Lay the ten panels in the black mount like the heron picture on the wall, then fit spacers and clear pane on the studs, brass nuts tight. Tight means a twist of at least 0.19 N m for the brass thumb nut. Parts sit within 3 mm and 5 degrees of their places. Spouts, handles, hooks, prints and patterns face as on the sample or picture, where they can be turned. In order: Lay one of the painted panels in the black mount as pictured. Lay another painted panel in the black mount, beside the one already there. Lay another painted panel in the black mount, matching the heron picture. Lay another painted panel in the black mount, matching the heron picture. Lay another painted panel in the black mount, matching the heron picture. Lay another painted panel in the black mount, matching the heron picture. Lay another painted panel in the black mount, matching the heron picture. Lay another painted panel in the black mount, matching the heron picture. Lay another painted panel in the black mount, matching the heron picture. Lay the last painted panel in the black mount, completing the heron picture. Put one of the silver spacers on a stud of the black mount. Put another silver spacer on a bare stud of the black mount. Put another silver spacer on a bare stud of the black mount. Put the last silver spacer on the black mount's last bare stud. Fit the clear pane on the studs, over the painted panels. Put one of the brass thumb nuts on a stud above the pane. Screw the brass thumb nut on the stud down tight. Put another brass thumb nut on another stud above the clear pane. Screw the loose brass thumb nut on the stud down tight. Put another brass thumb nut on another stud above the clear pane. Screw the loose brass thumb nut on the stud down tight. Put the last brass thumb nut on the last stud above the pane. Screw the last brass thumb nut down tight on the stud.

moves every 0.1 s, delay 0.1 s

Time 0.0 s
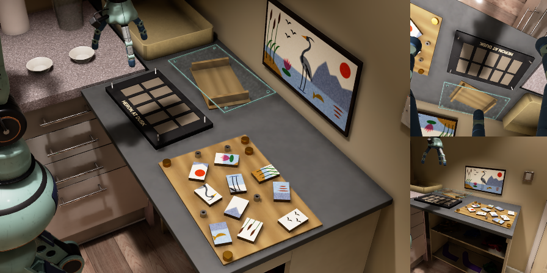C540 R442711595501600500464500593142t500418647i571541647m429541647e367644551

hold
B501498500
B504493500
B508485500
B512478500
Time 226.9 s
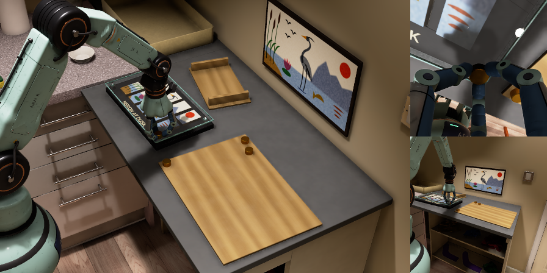C540 R463782588500600501549501413018t500483647i516508646m485508646e417663541

Rt501517492i476497488
R500500500500499500500
hold
hold
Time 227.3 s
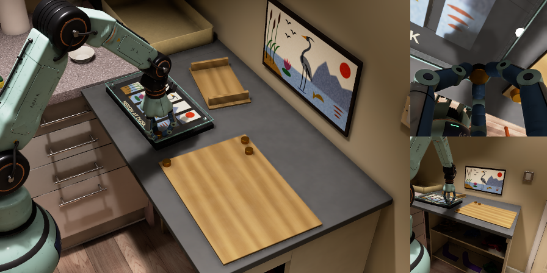C540 R463782588500600501550501413018t500483647i515509646m485508646e417663541

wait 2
Rt500511495i486496494m511490493
Rt500502499i497499499m502498499
Rt500498500i501501500m499501500
R500500500500501500500t500496500i503502500m497501500
Rt500494500i504503500m494502500
Rt500495500i505503500m494502500
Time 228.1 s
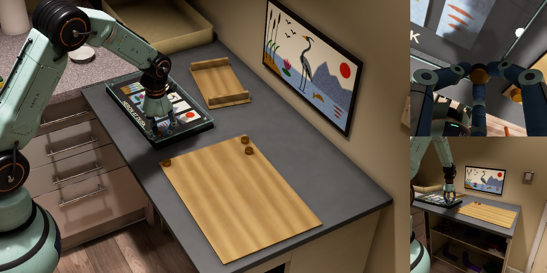C540 R463782588500600501549501413023t500480647i517510646m484510647e417663541

Ri502501500m496502500
Rt500499500i501500500m499501500
R500497500
R500490499500498500500
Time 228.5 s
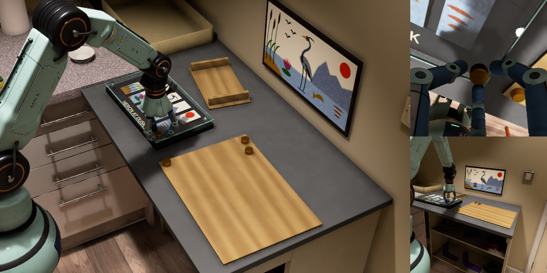C540 R463782588500600501549501413033t500476647i521512646m479512647e417663541

R501485496499491500500
R503485490499478500500
R505489486500466500500
R506495483500460500500
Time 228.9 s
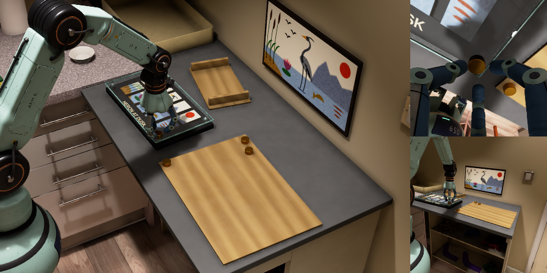C540 R464776585500600500568500426033t500476647i521512646m479512647e415660537

R506499482500458500500
R506500482500458500500
R506500482500458500500
R506500482500458500500
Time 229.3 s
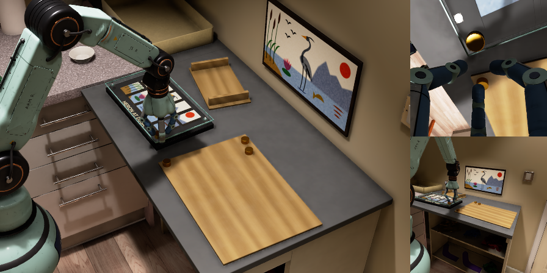C540 R467775578500600500598500481033t500476647i521512646m479512647e415659533

R505500482500458500500
R506500482500457500500
R506501483500458500500
R505505484500460500500
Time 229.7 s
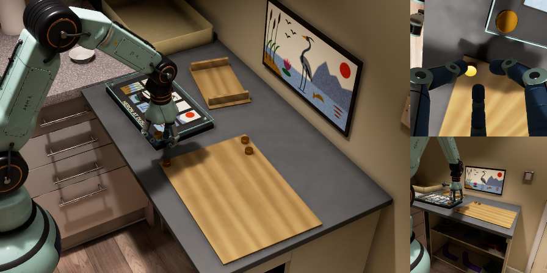C540 R469775571500600501593499536033t500476647i521512646m479512647e415658530

R504509486499467500500
R503514492499480500500
R501515496500491500500
R500509499
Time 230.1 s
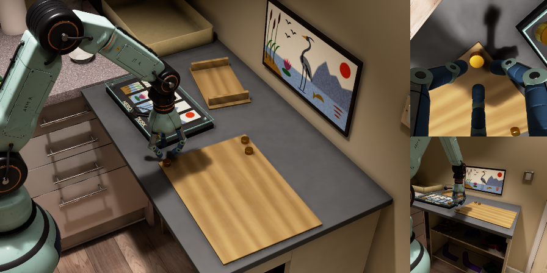C540 R471779565500600500567500574033t500476647i521512646m479512647e417659529

hold
hold
R500507500
R499514501500499500500
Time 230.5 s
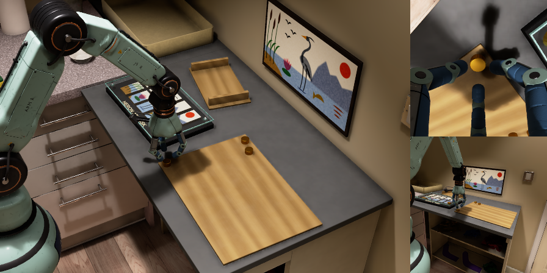C540 R471782565500600500565500576033t500476647i521512646m479512647e418660530

R499517501
R500515500
R500510499
R500503500
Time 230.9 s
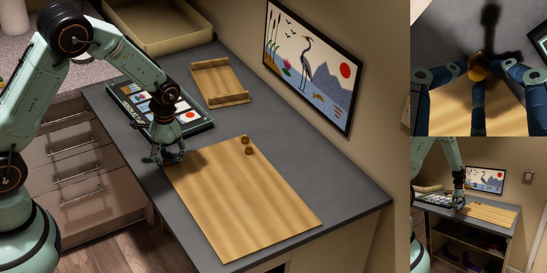C540 R471788565500600500564500577033t500476647i521512646m479512647e421662532

hold
hold
Rt500506500i496498500m505498500
hold
Rt500506500i496498500m505498500
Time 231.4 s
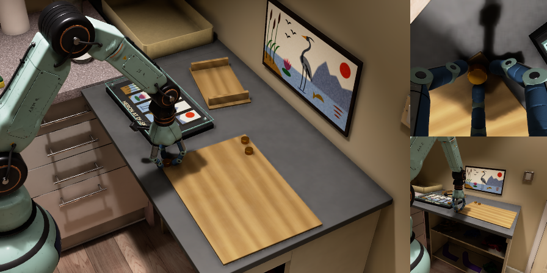C540 R471789565500600500564500577028t500479647i519511647m481511647e422663532

Rt500506500i496497500m505497500
Rt500500499i496497500m500499499
Ri498499500
Rt500506498i496498498m506496497
